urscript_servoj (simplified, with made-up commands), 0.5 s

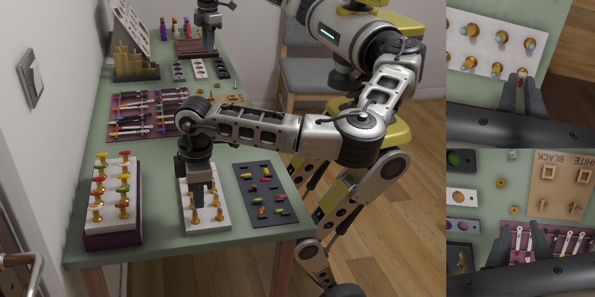R joints 105 79 -93 117 -82 99 -156, 361 -350 182, 1 0 -100, -26 97 0, 27. L joints 79 45 -79 77 82 -92 27, 526 289 79, -1 0 -100, 7 100 0, 12. Torso joints 366. Base. Camera 627 886 636, -21 -79 -57, -97 25 1
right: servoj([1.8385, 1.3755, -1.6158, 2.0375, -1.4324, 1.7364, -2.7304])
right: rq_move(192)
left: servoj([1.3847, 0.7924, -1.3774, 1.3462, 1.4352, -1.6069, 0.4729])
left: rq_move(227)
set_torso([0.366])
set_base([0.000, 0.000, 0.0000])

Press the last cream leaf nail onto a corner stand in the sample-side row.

left: servoj([1.3746, 0.7669, -1.3819, 1.2888, 1.4165, -1.5846, 0.4409])
left: rq_move(255)
